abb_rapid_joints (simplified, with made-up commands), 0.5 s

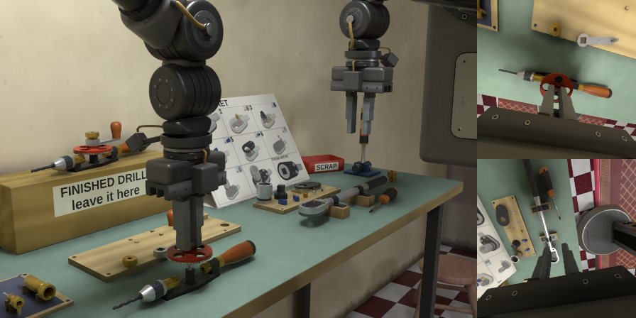R joints 118 42 -118 128 -71 10 83, 444 -285 889, 0 0 -100, -100 0 0, 22. L joints 102 21 -120 115 -62 -2 2, 467 164 777, 0 -1 -100, 1 -100 1, 11. Torso joints 633. Camera -28 627 1033, 64 -74 -20, -76 -65 0
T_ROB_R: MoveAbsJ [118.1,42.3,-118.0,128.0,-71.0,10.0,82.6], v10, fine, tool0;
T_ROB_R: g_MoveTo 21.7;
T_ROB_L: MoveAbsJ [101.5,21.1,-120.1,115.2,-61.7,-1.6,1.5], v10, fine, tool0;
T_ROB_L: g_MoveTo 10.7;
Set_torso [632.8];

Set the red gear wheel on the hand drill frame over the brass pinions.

T_ROB_R: MoveAbsJ [117.9,42.1,-118.0,127.5,-71.0,10.1,82.3], v10, fine, tool0;
T_ROB_L: MoveAbsJ [99.8,20.8,-120.6,113.9,-61.1,-2.9,0.5], v20, fine, tool0;
T_ROB_L: g_MoveTo 0.0;
